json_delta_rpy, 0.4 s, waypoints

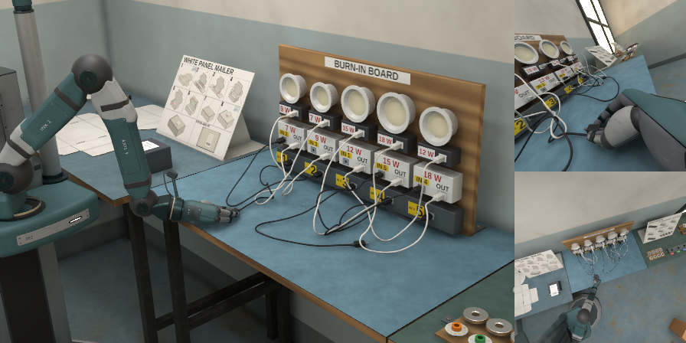R 421 421 10, 9 93 -37, 100 -9 1, 4, tips 17 32 125, 16 59 126, 7 45 64. Base. Camera 1656 -695 802, -66 65 -38, 72 70 -5

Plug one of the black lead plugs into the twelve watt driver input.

{"arm": {"position": {"x": 0.1, "y": -9.8, "z": 23.5}, "rotation": {"roll": 0.0, "pitch": 0.0, "yaw": -0.5}, "grip": 0.00, "thumb": {"thumb_x": 0.0, "thumb_y": 21.0, "thumb_z": -7.0}, "index": {"index_x": 2.7, "index_y": -20.2, "index_z": -8.1}, "middle": {"middle_x": 0.0, "middle_y": 0.0, "middle_z": 0.2}}}
